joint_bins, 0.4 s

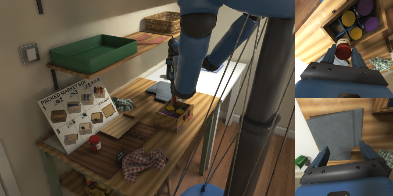R joints 7 26 78 0 -103 -26, 584 -281 177, 0 0 -100, -33 94 0, 94. L joints -46 20 85 0 -105 14, 410 -127 172, 0 0 -100, 53 85 1, 49. Torso joints 792. Base. Camera -367 870 815, 63 -61 -48, -69 -72 0

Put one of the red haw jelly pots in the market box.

128 128 128 128 128 128 255 127 128 124 128 131 129 106 128 128 128 128
